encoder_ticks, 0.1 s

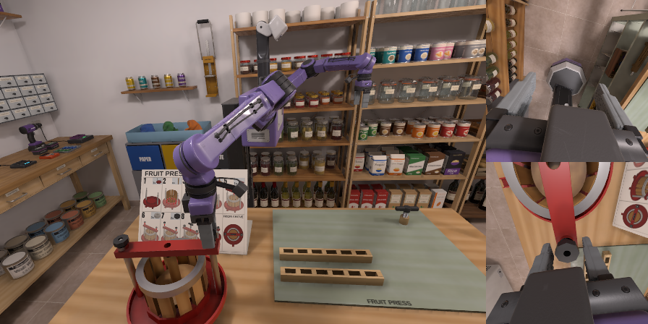R joints 139 49 -97 73 74 -85 72, 50 -782 245, 0 1 -100, -29 96 1, 48. L joints 131 39 59 86 -24 -110 87, 541 216 370, 1 0 -100, 22 -98 0, 94. Torso joints 835. Base. Camera 271 -1178 625, -27 88 -40, 96 26 -7
3633,2605,942,2874,2886,1076,2862,48,3542,2486,2725,3024,1779,800,3034,94,835,0,0,2048

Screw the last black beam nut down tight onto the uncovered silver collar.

3657,2598,943,2879,2854,1093,2501,48,3543,2486,2725,3023,1781,798,3034,94,834,0,0,2048
